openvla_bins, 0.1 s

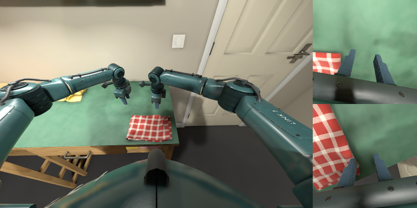R 7 -1 634, 2 60 80, 14 -79 59, 36. L -187 -26 662, 1 61 80, 14 -79 60, 39. Base. Head 0 45. Camera 1316, 0 -71 -71

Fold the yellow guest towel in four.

128 128 128 128 128 128 84 128 128 128 128 128 128 90 128 130 128 128 128
